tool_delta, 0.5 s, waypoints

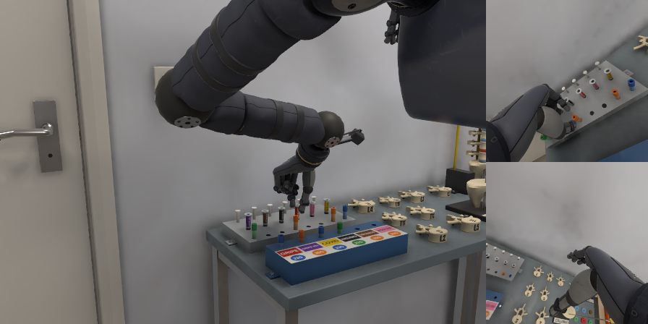R 375 -71 1022, 0 100 0, -31 0 95, 96, tips 15 -12 123, 21 106 124, 4 106 125, -13 107 122, -28 104 102. L 121 305 946, -3 100 5, 46 6 -89, 11, tips 15 -29 125, 15 -66 126, 6 -43 74, -10 -40 66, -21 -39 59. Camera 367, 0 21 98, 100 2 0

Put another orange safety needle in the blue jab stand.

R500500500 L498496507500500500499t500499500i500500500m501500499r500500500l500500500
